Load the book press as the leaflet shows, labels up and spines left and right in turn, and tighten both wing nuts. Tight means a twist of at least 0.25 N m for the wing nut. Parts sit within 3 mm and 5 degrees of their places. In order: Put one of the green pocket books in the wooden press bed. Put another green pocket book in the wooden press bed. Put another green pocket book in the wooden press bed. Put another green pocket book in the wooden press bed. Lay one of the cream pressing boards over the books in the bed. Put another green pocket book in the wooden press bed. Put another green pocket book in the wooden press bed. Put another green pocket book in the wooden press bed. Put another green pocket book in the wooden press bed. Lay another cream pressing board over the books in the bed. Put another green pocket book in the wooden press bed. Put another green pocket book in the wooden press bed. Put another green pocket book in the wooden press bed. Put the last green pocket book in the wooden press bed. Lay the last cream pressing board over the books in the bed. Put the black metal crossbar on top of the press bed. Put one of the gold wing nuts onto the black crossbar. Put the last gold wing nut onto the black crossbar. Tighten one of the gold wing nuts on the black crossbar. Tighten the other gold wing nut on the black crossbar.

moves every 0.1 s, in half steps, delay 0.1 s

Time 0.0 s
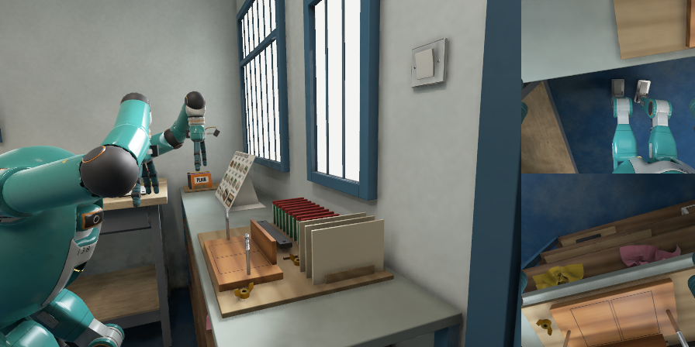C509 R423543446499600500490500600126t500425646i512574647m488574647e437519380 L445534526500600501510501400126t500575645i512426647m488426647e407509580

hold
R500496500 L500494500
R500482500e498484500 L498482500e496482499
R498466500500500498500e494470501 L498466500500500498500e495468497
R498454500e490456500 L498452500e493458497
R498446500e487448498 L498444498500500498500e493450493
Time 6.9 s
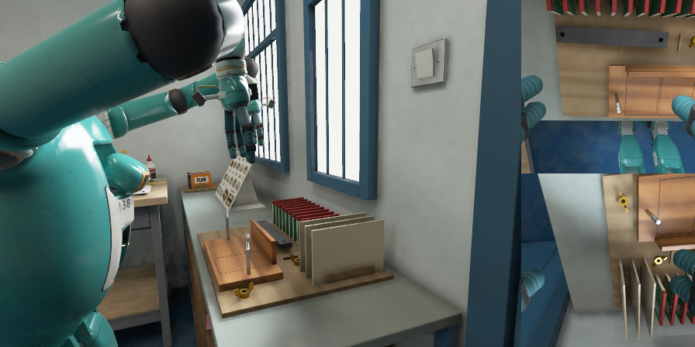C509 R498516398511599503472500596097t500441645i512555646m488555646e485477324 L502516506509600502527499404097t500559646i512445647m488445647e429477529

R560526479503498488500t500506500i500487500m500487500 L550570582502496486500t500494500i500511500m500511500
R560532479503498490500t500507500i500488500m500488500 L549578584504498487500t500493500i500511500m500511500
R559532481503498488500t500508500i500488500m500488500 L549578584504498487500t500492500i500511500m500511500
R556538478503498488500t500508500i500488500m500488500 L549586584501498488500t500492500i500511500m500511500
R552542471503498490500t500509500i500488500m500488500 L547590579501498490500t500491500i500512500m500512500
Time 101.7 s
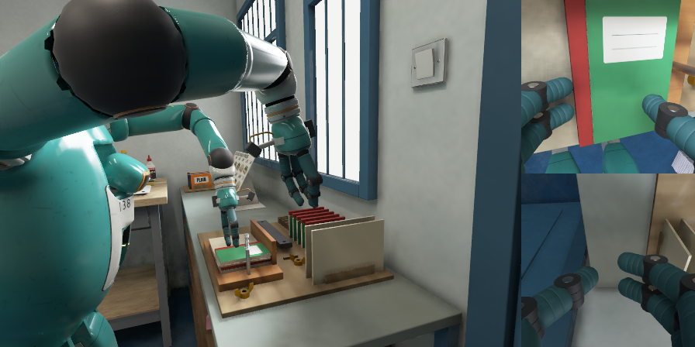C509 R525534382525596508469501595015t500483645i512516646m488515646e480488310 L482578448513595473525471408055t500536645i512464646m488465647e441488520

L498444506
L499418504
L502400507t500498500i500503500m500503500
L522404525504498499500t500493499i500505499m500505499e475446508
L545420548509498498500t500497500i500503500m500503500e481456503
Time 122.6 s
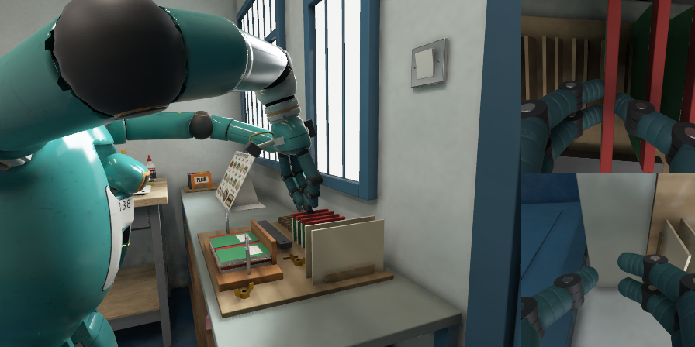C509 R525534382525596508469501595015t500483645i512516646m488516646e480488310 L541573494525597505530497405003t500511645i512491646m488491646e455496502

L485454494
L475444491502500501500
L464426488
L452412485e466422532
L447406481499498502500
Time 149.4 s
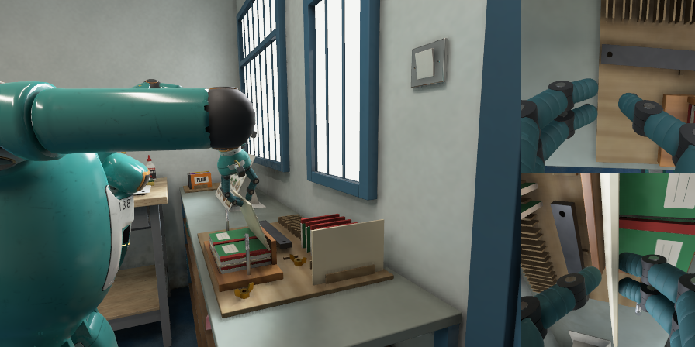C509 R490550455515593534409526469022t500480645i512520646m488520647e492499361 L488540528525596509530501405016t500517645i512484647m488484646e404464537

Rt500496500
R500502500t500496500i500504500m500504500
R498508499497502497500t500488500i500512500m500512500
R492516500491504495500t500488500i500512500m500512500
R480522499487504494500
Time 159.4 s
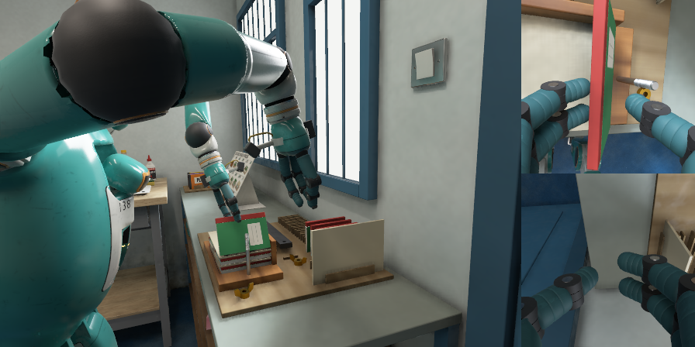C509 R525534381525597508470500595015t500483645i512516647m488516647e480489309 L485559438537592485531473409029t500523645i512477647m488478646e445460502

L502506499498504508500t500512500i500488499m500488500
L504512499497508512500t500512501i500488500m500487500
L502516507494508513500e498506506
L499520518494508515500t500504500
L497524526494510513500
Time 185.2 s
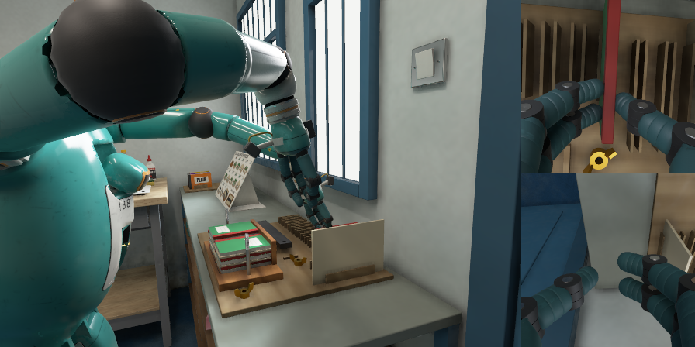C509 R525534381525597508470500595015t500483645i512516647m488516647e480489309 L548574453536593505531494405007t500513646i512489647m488489647e462496477

Lt500488495i500506497m500510496
L500498500t500476488i500513493m500518492
L498484499502500501500t500469481i500520489m500524488
L492466498506500502500t500471482
L485454494t500472483e497452503
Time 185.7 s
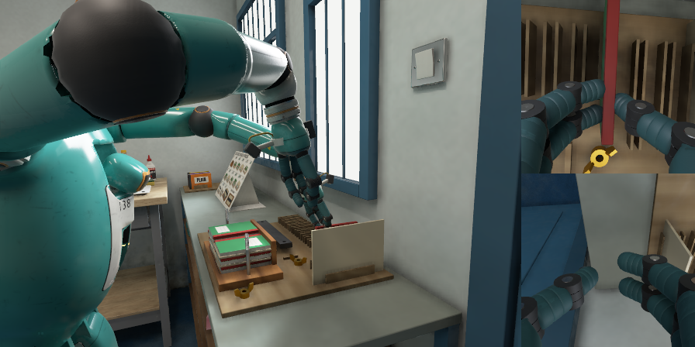C509 R525534381525597508470500595015t500483645i512516647m488516647e480489309 L547570453535593507531496405003t500510645i512491646m488490646e462493478

L476446489502500501500i500521489m500524488e494442513
L462428487502498501500t500473484
L450420484500490500500
L446428485499464498500
L445450487497434497500
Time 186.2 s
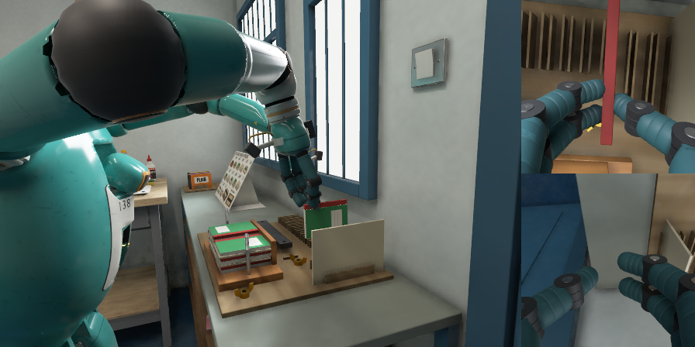C509 R525534381525597508470500595015t500483645i512516647m488516647e480489309 L536552450535593512542496410003t500510645i512491646m488491646e458474482

L449472490497418495500
L456486494498412493500
L460492495498410493500e501480451
L460492495497408495500e499486452
L460490495497408495500
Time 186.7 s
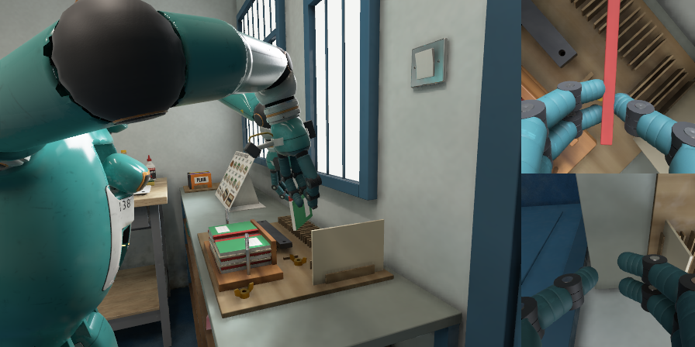C509 R525535381525597508470500595015t500483645i512516647m488516647e480489309 L523548449521592534595489470003t500510645i512491646m488491646e457466471

L459488497498410493500
L459494499498412493500
L461496498500410494500
L463498498504410495500
L461502498505410495500
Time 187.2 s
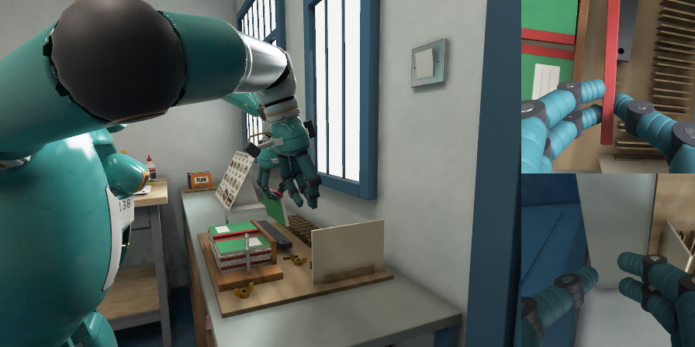C509 R525534381525597508470500595015t500483645i512516647m488516647e480489309 L512545448495591540584482551003t500510645i512491646m488491646e457467464

L461504500507410496500
L463506500507410498500
L463508500507410498500
L463508500509412498500
L465506501509416498500e500498516
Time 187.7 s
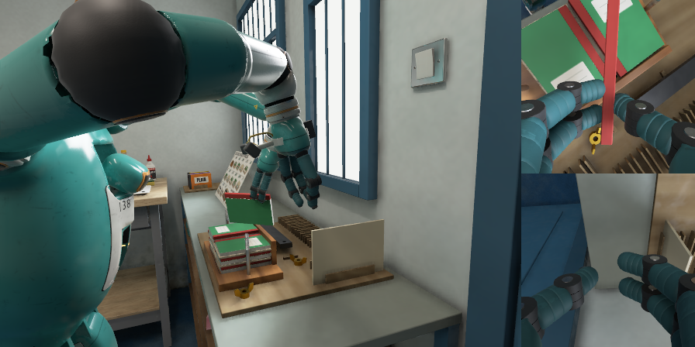C509 R525534381525597508470500595015t500483645i512516647m488516647e480489309 L500547448467590530516474595003t500510645i512491646m488491646e459471465

L466508501507422498500e496490522
L475514501504446499500
L483520502502470501500
L490518499
hold
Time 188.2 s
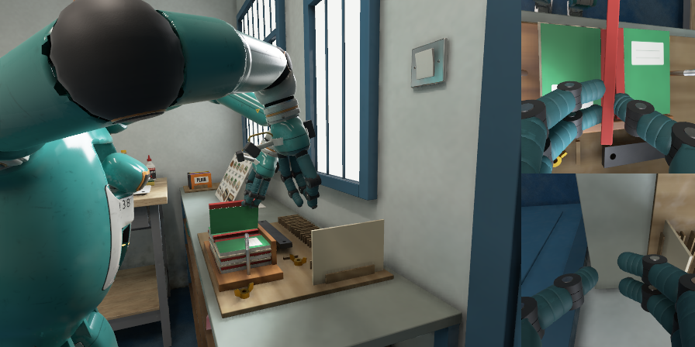C509 R525535381525597508470500595015t500483645i512516647m488516647e480489309 L494551447458589516474471592003t500510645i512491646m488491646e458470469

L500498500500500500500
hold
hold
L500500500
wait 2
L507510504
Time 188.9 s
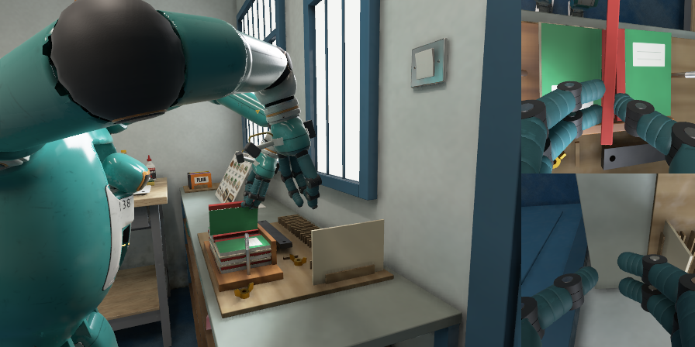C509 R525534381525597508470500595015t500483645i512516647m488516647e480489309 L494551447458589516474471592002t500510645i512491646m488491646e458470469

L515520506
L513524506
L510522503498502499500t500480490i500517492m500519491
L506512502t500493497i500506498m500507498
Lt500501500i500499500m500499500
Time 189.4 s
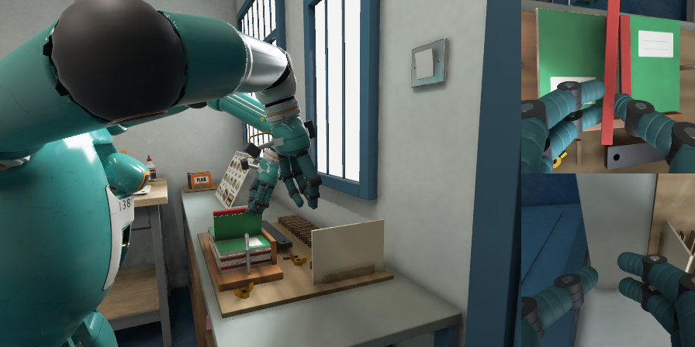C509 R525534381525597508470500595015t500483645i512516647m488516647e480489309 L497556448458589516475472593003t500511645i512490646m488490646e460475468

Lt500502500i500498500m500498500
Lt500503500i500497500m500497500
Lt500503500i500496500m500496500
Lt500511500i500489500m500489500
hold
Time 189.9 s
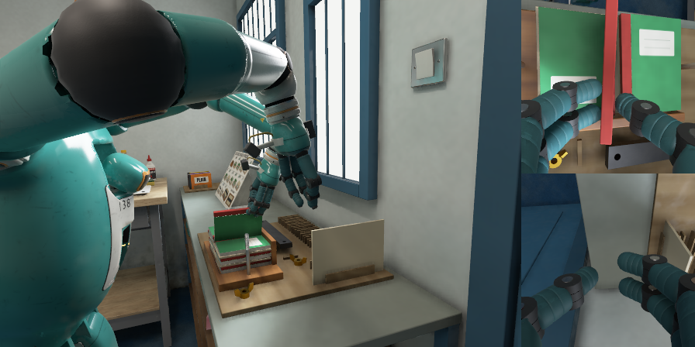C509 R525534381525597508470500595015t500483645i512516647m488516647e480489309 L497556449458589516475472593019t500519645i512482646m488483647e460475468

Lt500507500
Lt500503500
L500500500501500498500t500504500i500496500m500495500
L496504501502502492500t500512500i500488500m500488500
L494510498506502485500t500512500i500488500m500487500
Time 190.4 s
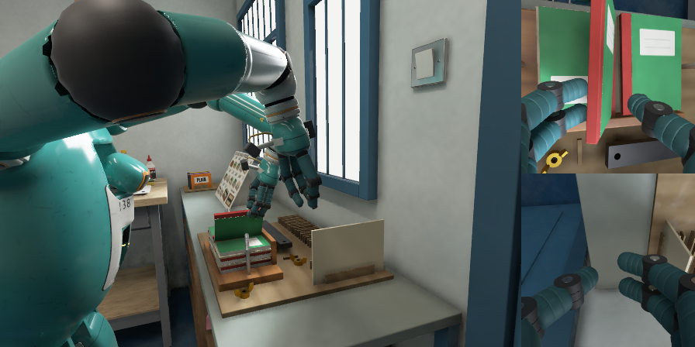C509 R525534381525597508470500595015t500483645i512516647m488516647e480489309 L496557449462591517474472592042t500530645i512471647m488471647e459473469

L496514491507504481500
L499518481505504481500
L503524474505504481500
L504530470505504481500
L504536470508506479500
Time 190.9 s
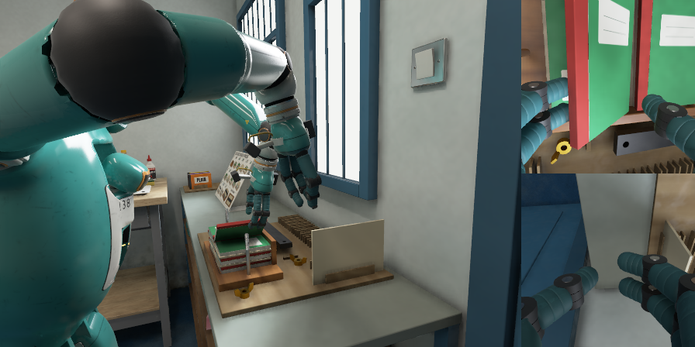C509 R525534381525597508470500595015t500483645i512516647m488516647e480489309 L497563444478595523473471592054t500536645i512465646m488464647e458468465

L504540470505504481500
L506536472503502488500
L508528477
L509516474
L508508471
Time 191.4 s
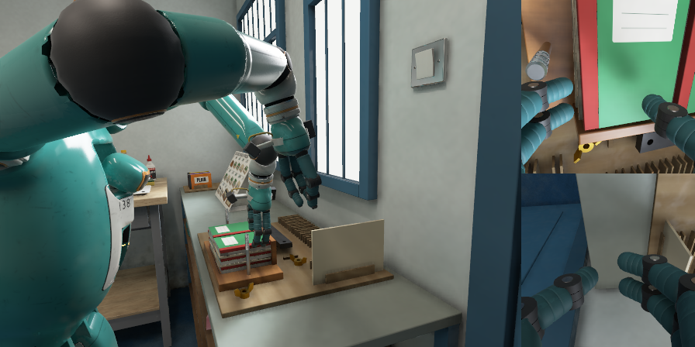C509 R525535381525597508470500595015t500483645i512516647m488516647e480489309 L499571436487595527472470591055t500536645i512464646m488464647e459472457

L506502479
hold
hold
hold
L494500521
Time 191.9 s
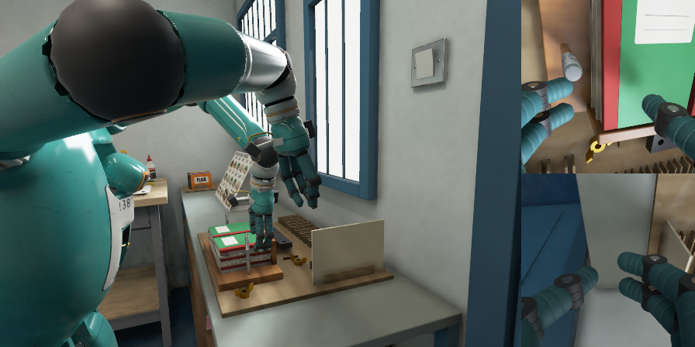C509 R525534381525597508470500595015t500483645i512516647m488516647e480489309 L500571434487595527472470591055t500536645i512464646m488464647e459474455

L488500536
L485498531
L486498519
L493500510
L497502503
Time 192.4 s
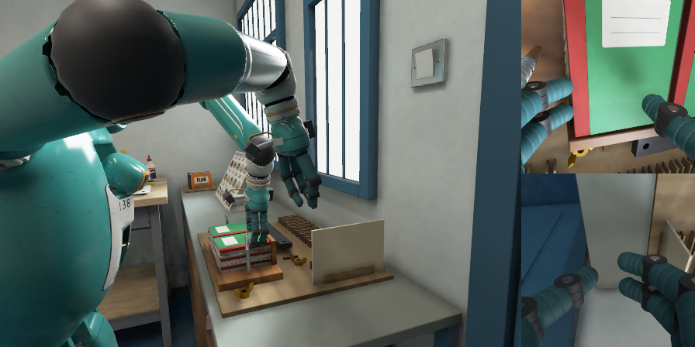C509 R525534381525597508470500595015t500483645i512516647m488516647e480489309 L497571440487595527472471591055t500536645i512464646m488464647e458470460

hold
L500498500
L503492497
L507482491
L506462493500504500500
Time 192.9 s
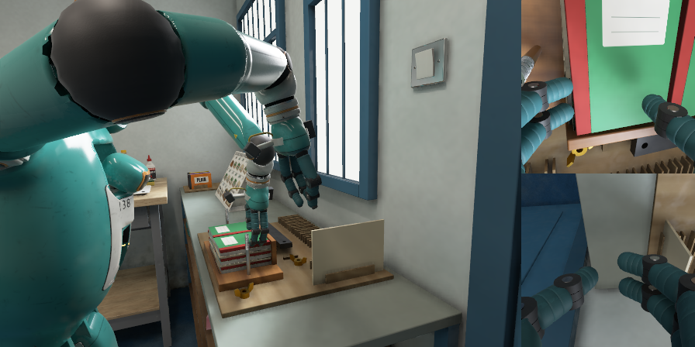C509 R525534381525597508470500595015t500483645i512516647m488516647e480489309 L497569440487595527472471591055t500536645i512464646m488464647e458469460

L503442505499510502500
L500426531497534503500t500494499i500505499m500505499
L497420557496558505500t500497500i500503500m500503500
L493428577498574508500t500496500i500504500m500505500
L489440586497584512500t500493499i500506499m500506499
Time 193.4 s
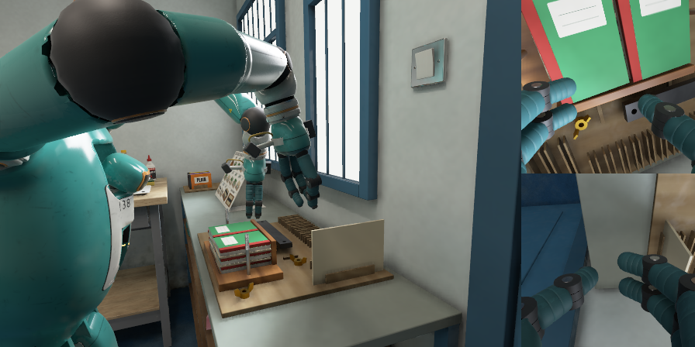C509 R525534381525597508470500595015t500483645i512516647m488516647e480489309 L497551450494596529511472595048t500533645i512468646m488468646e451454472

L488446588495588511500t500498500i500503500m500503500
R503500503m500499500 L489444590495590509500t500496500i500503500m500503500
R512496518 L489446590497588510500t500488497i500510498m500510498
R525494538 L489450590499588512500t500497501i500504501m500504501
R543492562498500499500 L491462591501590511500t500498501i500503501m500504501
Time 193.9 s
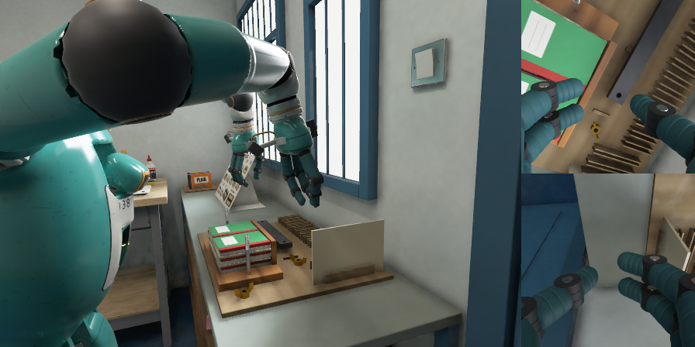C509 R527534385525597508470500595015t500483645i512516647m488515647e482489313 L494536475507597524581481555028t500522643i512476645m488477645e437446500

R558492582 L491474593504590509500t500500502i500502501m500502501e440504583
R566508597496500499500 L489490592506588510500t500495499i500504499m500504499e442512575
R571528603 L488502590508588508500t500486496i500510497m500510497e443520571
R568552600 L489512590510588507500t500499500i500501500m500501500e444528567
R562572592499500498500 L489516590513590506500t500493498i500505499m500506499e443532563
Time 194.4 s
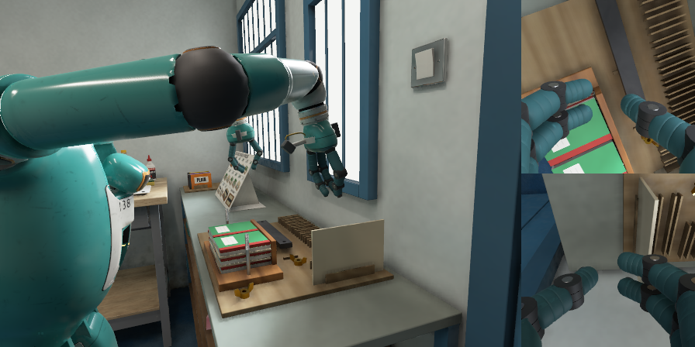C509 R547541413524597506470502595015t500483645i512516647m488515647e492493344 L491535502518597518593489466018t500517644i512481645m488482645e421451522

R555576578497500497500 L488518590511590505500t500504503i500499502m500499502e443534557
R545574562 L488520590511588505500t500497500i500502500m500502500e444536551
R527558539 L491516587511584505500t500489496i500509497m500509497e449532542
R510546515 L491518578511578505500t500500501i500500501m500501500e458528532
R506526502 L492512558510562503500t500496499i500503499m500504499
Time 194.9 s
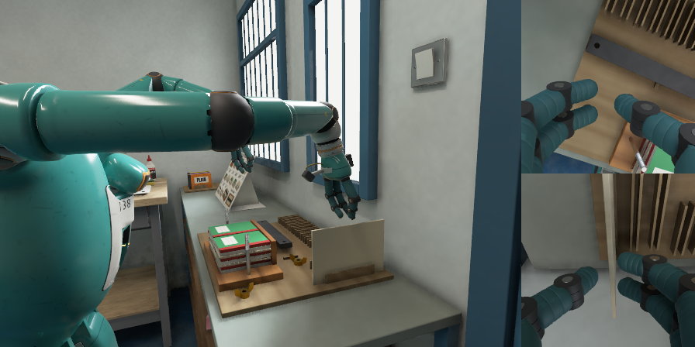C509 R555556425525597504470504595015t500483645i512516647m488515647e492501366 L489540523524596510548497412006t500510642i512487644m488487644e407460535

L496506538506540502500t500507503i500497502m500497502
L497506520504520501500
L500502508502506501500
L500500500
hold
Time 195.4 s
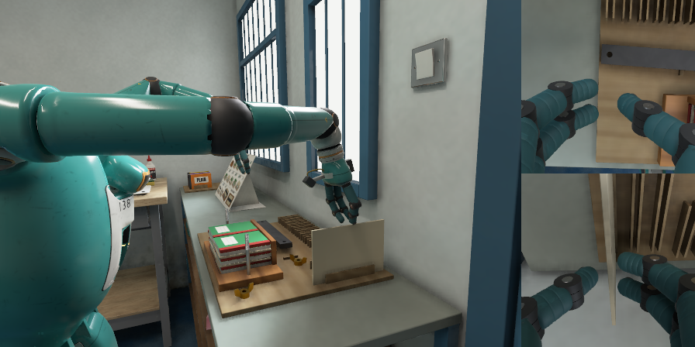C509 R556557425526597505470503595015t500483645i512516647m488515647e492501366 L488540528525596508530500405015t500517645i512484646m488485646e404462536

hold
hold
R498514501498498499500
R495528503
R495532503498498499500
R500524500t500504500i500496500m500495500
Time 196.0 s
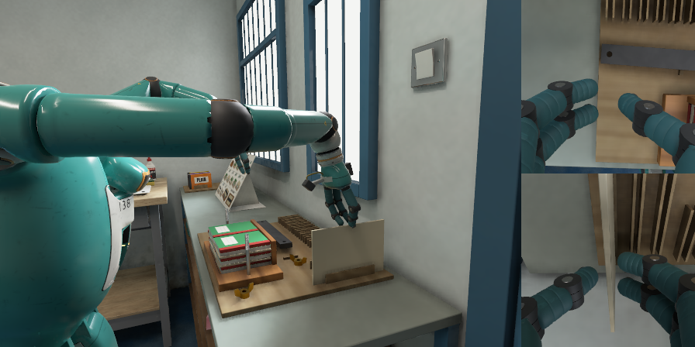C509 R555561425526597504470504595015t500483645i512516647m488515647e491504366 L488541528525596508530500405015t500517645i512484646m488485646e404462536

R500512500t500505500i500495500
Rt500505500i500495500m500494500
R500500500t500505500i500495500m500494500
Rt500505500i500495500m500494500
Rt500505500i500495500m500495500
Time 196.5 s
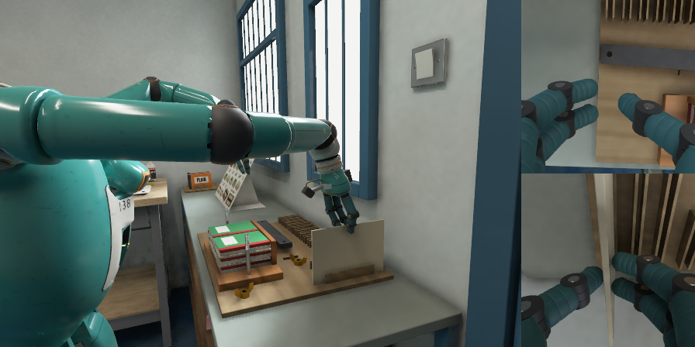C509 R555563425526596504469505595003t500489646i512510647m488509647e491505366 L488540528525596508530500405015t500517645i512484646m488485646e404462536

Rt500501499i500499499m500498499
Rt500512494i500491496m500490495
R500498500t500523487i500483491m500482490
R496484499502500501500t500530481i500478488m500476487
R493466496506500502500
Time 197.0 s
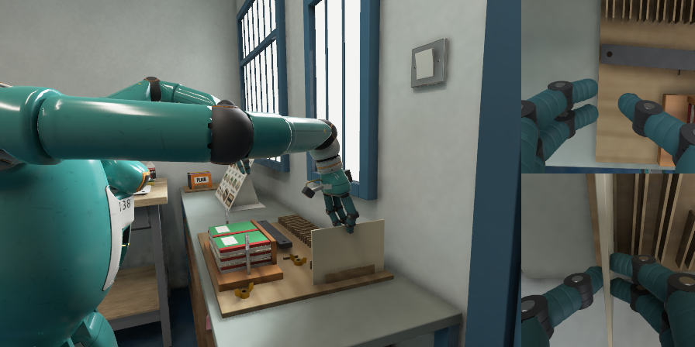C509 R554561425526597505469504595000t500491645i512508646m488507647e491504365 L488541528525596508530500405015t500517645i512484646m488485646e404462536

R485454494t500528482i500478488
R477446492504500501500e505468468
R463430490502498501500m500476487e505458458
R449416490500494500500
R428426507496474499500
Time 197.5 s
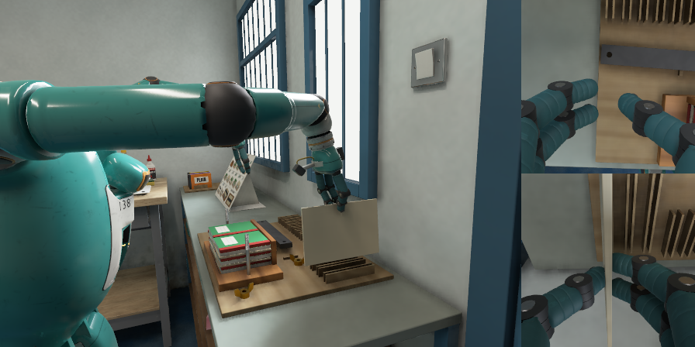C509 R546545423525596507467502594000t500492645i512508646m488507647e493495355 L488541528525596508530500405015t500517645i512484646m488485646e404462536

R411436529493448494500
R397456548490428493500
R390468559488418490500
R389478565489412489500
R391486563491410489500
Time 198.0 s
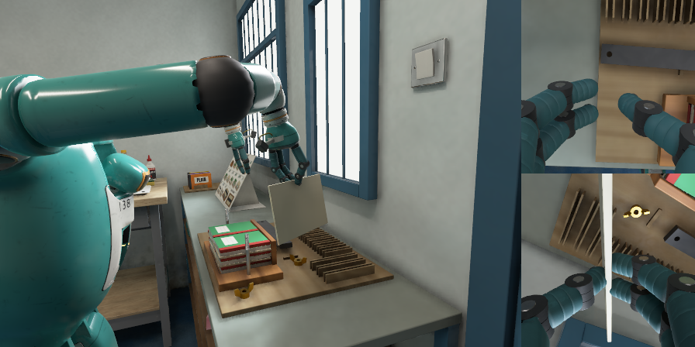C509 R518534436527595516416514553000t500492645i512508646m488507647e492490353 L488541528525596508530500405015t500517645i512484646m488485646e404462536

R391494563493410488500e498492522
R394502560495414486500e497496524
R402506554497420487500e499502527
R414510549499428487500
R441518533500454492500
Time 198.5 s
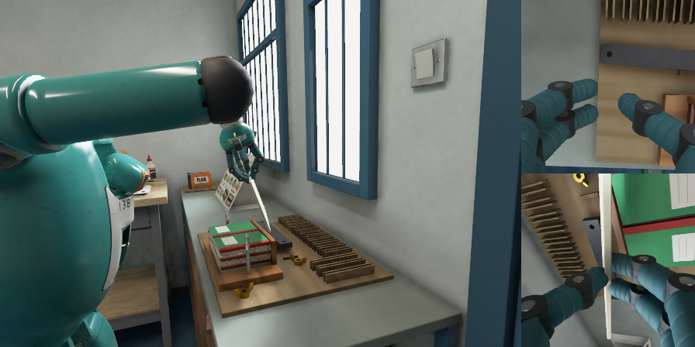C509 R490534452520593531406528478000t500495643i512507646m488503645e492489360 L488541528525596508530500405015t500517645i512484646m488485646e404462536

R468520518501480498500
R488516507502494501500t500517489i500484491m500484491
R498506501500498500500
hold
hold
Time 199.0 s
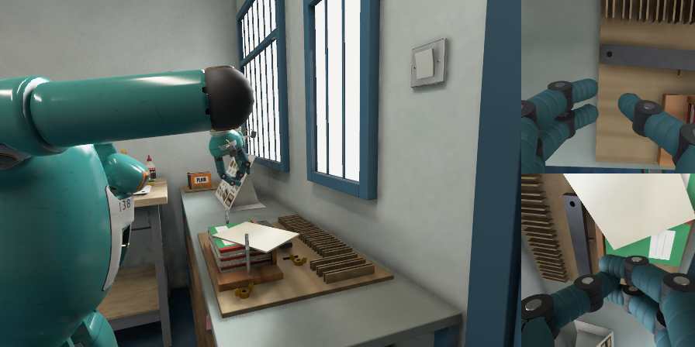C509 R486537454519592533409529469000t500500641i512501644m488500644e492491362 L488540528525596508530500405015t500517645i512484646m488485646e404462536

hold
Rt500512493i500489495m500489495
Rt500488506i500515506m500515506
Rt500442508i500559506m500559506
Rt500411494i500584495m500585495
Rt500416483i500578484m500586480
Rt500447478i500549481
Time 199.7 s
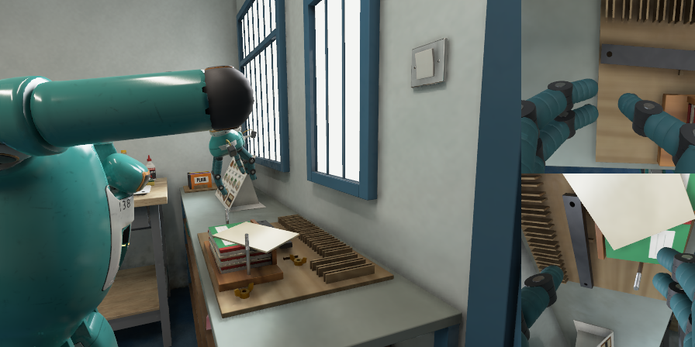C509 R486537454519592533409529470126t500424643i512575646m488575646e492491362 L488540528525596508530500405015t500517645i512484646m488485646e404462536

Rt500476484i500523486m500526484
Rt500489492i500515490m500511492
Rt500493494m500505496
Ri500505496
Ri500500499m500500499
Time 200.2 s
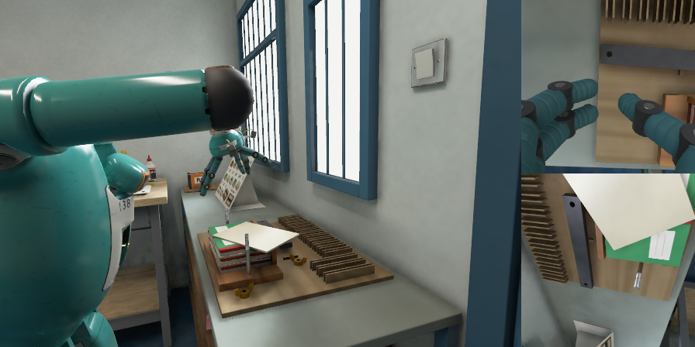C509 R486537454519592533409529470126t500399627i512603629m488602629e492491362 L488540528525596508530500405015t500517645i512484646m488485646e404462536

R501502498499510502500t500508507i500489506m500490506
R503506497501526504500t500512510i500487508m500487509
R507510496500548508500t500512510m500487509
R512514493497570512500t500507505i500495503m500496502
R517514492496584513500t500505504i500496503m500497502
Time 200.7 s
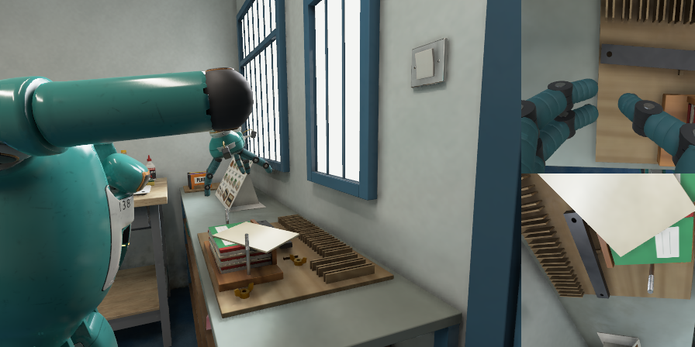C509 R488540453523594525403523503126t500410636i512590637m488589638e492491366 L488540528525596508530500405015t500517645i512484646m488485646e404462536

R517516490496592513500t500503501i500496502m500496502
R518518488496596515500t500506504i500493504m500492505e492500537
R518520488496596515500t500501500i500498501m500498501
R518520488498598516500
R518522488500598515500t500498499
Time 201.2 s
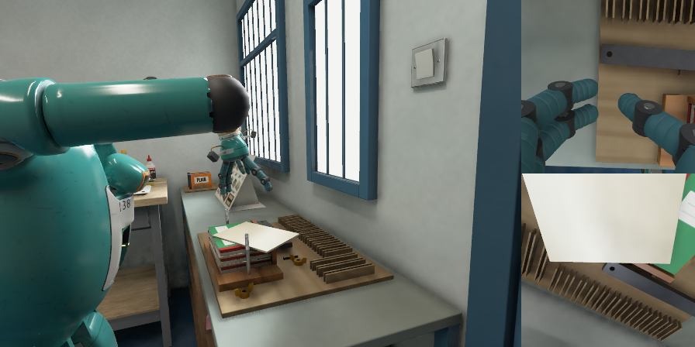C509 R493545449518598498447511584126t500414638i512585640m488585640e490493375 L488540528525596508530500405015t500517645i512484646m488485646e404462536

R520524487505598512500
R521528485510596509500
R521528485512596508500e505522483
R519528484515598506500e504522476
R519530484513594506500e506528472
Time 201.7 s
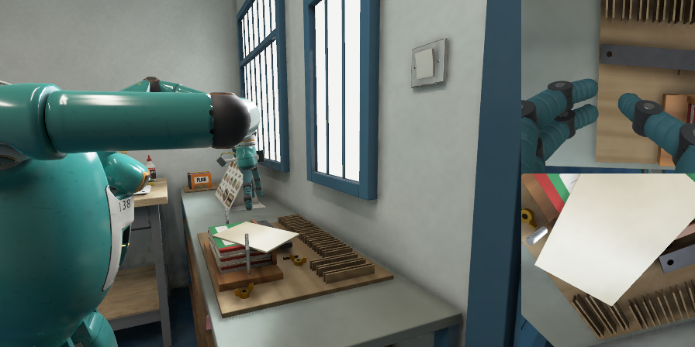C509 R498552445506600496527502596126t500413638i512585639m488586639e490500373 L488540528525596508530500405015t500517645i512484646m488485646e404462536

R516532488513584506500e505530474
R511536491509560505500
R505536495504528501500
R500530500
R498514501500500500500
